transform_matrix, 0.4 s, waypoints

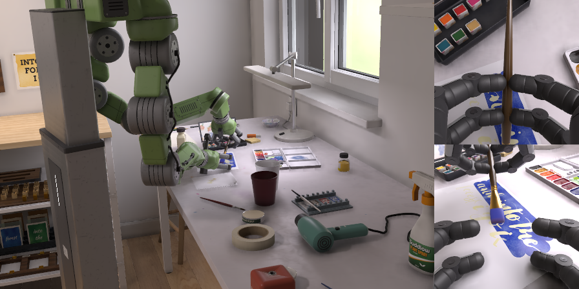R 453 139 21, 78 52 -36, 55 -83 0, 46, tips 18 -31 131, 18 31 131, -18 31 131, -18 -31 131. L 555 237 49, 40 41 -82, 67 -74 -4, 1, tips 19 9 131, 18 -8 131, -18 -9 130, -18 10 130. Base. Camera -527 -1574 649, 48 84 -27, 86 -51 -5
right matrix: 0.302 0.555 0.775 0.453 0.203 -0.832 0.516 0.139 0.931 0.002 -0.364 0.021; gripper: 0.046; thumb: 0.018 -0.031 0.131; index: 0.018 0.031 0.131; middle: -0.018 0.031 0.131; ring: -0.018 -0.031 0.131
left matrix: 0.623 0.670 0.405 0.555 0.535 -0.742 0.405 0.237 0.572 -0.036 -0.820 0.049; gripper: 0.001; thumb: 0.019 0.009 0.131; index: 0.018 -0.008 0.131; middle: -0.018 -0.009 0.130; ring: -0.018 0.010 0.130
base: 0.000 0.000 0.000

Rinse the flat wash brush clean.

right matrix: 0.311 0.551 0.775 0.453 0.207 -0.835 0.510 0.136 0.928 0.002 -0.374 0.007; thumb: 0.018 -0.031 0.130; middle: -0.018 0.039 0.133; ring: -0.018 -0.046 0.134
left matrix: 0.621 0.669 0.408 0.579 0.532 -0.742 0.408 0.283 0.576 -0.036 -0.817 0.048; gripper: 0.000; thumb: 0.019 -0.010 0.116; index: 0.018 0.020 0.109; middle: -0.017 0.020 0.104; ring: -0.018 -0.020 0.106
